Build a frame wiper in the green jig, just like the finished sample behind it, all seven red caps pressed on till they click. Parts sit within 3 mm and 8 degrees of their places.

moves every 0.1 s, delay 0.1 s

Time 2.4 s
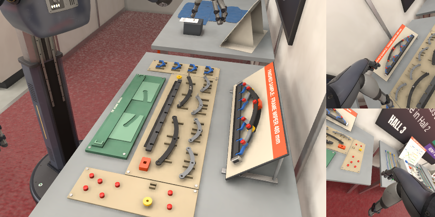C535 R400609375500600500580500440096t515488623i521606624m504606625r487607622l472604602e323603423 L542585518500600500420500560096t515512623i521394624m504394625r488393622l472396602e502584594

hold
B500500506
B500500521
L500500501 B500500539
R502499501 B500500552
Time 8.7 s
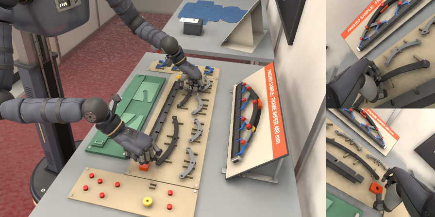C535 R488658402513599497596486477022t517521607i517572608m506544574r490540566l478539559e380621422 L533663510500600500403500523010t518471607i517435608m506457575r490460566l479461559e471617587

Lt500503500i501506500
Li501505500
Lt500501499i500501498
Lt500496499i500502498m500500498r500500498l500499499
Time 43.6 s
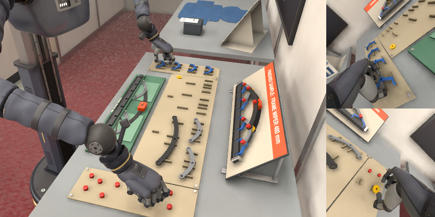C535 R492657367500600500597500474019t517523607i517570608m506544574r490540566l478539559e396579386 L504662573500600500403500524008t517470607i518436608m507457574r490460566l478461559e463562638

Li501505500
Lt500499500i500503500
Lt500501499i500501499
Lt500498498i500503498m500500498r500500498l501500498
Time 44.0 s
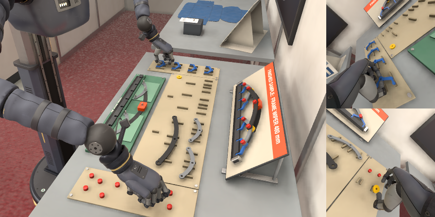C535 R492657367500600500597500474019t517523607i517570608m506544574r490540566l478539559e396579386 L504662573500600500403500524005t517468607i518440608m507457574r490460566l478461559e463562638

Lm500500497r500500497
Lt501496499i501504499m500500497l501500497
Lm500500497r500500497
L500499500t501496498i501505498m500500497r500500497l500500498
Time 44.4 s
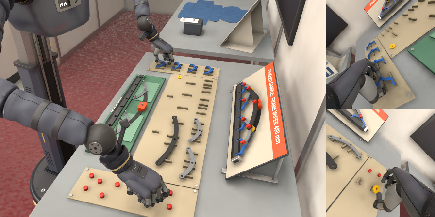C535 R492657367500600500597500474019t517523607i517570608m506544574r490540566l478539559e396579386 L504662573500600500403500524004t517468606i518440608m507456571r490460563l479461557e463562638

L500495500m500500497l500500498
L499488497t500494497i501506497m500500497r500500497l500499498
L493483481
L486482462i501507497m500500497r500499497l500499498
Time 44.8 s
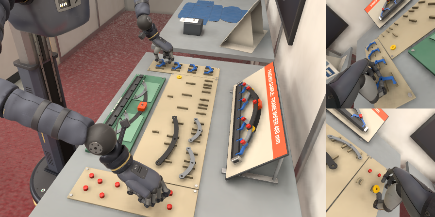C535 R493657367500600500597500474019t517523607i517570608m506544574r490540566l478539559e396579386 L504660572500600500403500524004t518467606i518441608m507456567r490460560l479460555e465559638

L482485448500499499500
L479490441
L478494438t500494497m500499498r500499499l500499498
L479495438e490575454
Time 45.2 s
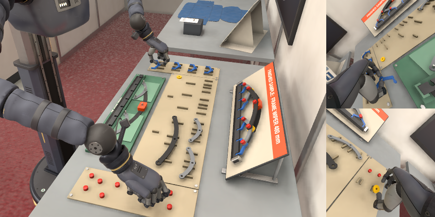C535 R492657367500600500597500474019t517523607i517570608m506544574r490540566l478539559e396579386 L495653548501600500403500523004t518467607i518441608m507456564r490459558l478459552e455592630

L479497438e494566445
L479498437r499499499e494559438
L478499438e493550433
L478499438e494540432
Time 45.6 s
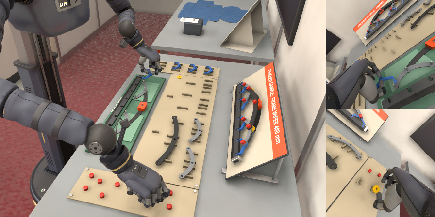C535 R493657367500600500597500474019t517523607i517570608m506544574r490540566l478539559e396579386 L488652525501600501403500523004t518467607i518441608m507455563r490458557l478459551e454613611

L478500438499499500500e493531432
L478501438e492523433
L478502438e491516434
L478503439e491509437
